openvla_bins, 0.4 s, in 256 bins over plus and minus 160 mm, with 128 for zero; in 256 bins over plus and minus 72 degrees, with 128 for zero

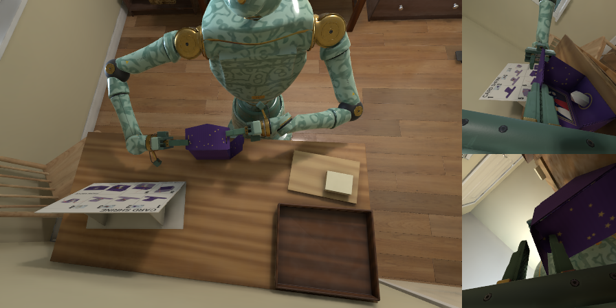R -172 -45 949, 99 -1 -12, 12 -10 99, 32. L -7 -78 927, -98 15 12, 12 0 99, 1. Base. Camera 996, -12 -32 -94

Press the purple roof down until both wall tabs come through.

128 128 128 128 128 128 75 128 128 126 135 128 127 0 128 128 128
